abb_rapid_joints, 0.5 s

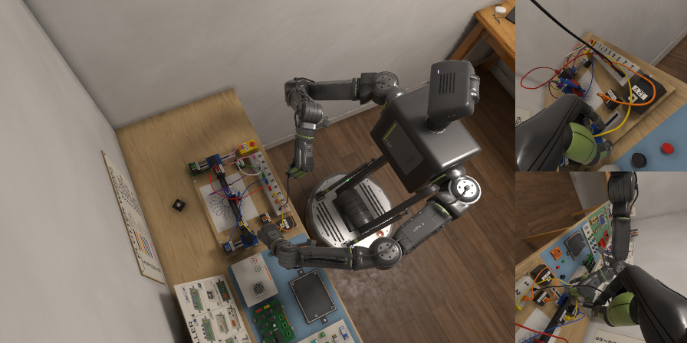R joints 68 34 -38 115 73 -85 -36, 490 -84 309, 59 0 -81, 0 100 1, 0, tips 14 39 125, 17 51 126, 6 44 68, -10 41 61, -21 40 55. L joints 83 14 -94 44 124 -61 -81, 619 48 79, 15 -1 -99, 10 99 0, 10, tips 15 -29 125, 15 -64 126, 6 -43 74, -10 -40 66, -21 -39 59. Torso joints 456. Base. Camera 816 264 1424, -19 -33 -92, -90 43 3
T_ROB_R: MoveAbsJ [67.8,33.9,-37.6,115.1,72.7,-84.5,-36.1], vmax, fine, tool0;
T_ROB_R: g_MoveTo 0.0;
T_ROB_R: Set_thumb [14.5,39.5,125.5];
T_ROB_R: Set_index [16.6,51.3,125.5];
T_ROB_R: Set_middle [6.4,43.8,67.6];
T_ROB_R: Set_ring [-10.1,41.2,60.5];
T_ROB_R: Set_little [-21.2,39.9,54.9];
T_ROB_L: MoveAbsJ [82.8,14.4,-94.2,43.6,124.2,-61.5,-81.0], vmax, fine, tool0;
T_ROB_L: g_MoveTo 9.8;
T_ROB_L: Set_thumb [15.1,-28.8,124.6];
T_ROB_L: Set_index [15.3,-64.2,125.8];
T_ROB_L: Set_middle [6.3,-43.0,73.7];
T_ROB_L: Set_ring [-10.1,-40.3,66.3];
T_ROB_L: Set_little [-21.1,-39.3,59.2];
Set_torso [456.3];
Set_base [0.0,0.0,0.0];

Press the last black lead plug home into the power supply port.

T_ROB_R: Set_thumb [15.4,47.3,123.2];
T_ROB_R: Set_index [17.5,44.6,123.3];
T_ROB_R: Set_middle [6.4,43.7,67.6];
T_ROB_R: Set_ring [-10.6,41.2,59.9];
T_ROB_R: Set_little [-20.7,39.9,54.9];
T_ROB_L: MoveAbsJ [82.8,14.4,-94.2,43.8,124.1,-61.4,-80.9], vmax, fine, tool0;
T_ROB_L: g_MoveTo 0.0;
T_ROB_L: Set_thumb [15.2,-38.3,124.6];
T_ROB_L: Set_index [16.1,-52.9,126.0];
T_ROB_L: Set_middle [6.1,-43.6,73.9];
T_ROB_L: Set_ring [-10.1,-40.3,65.8];
T_ROB_L: Set_little [-21.5,-39.3,59.0];
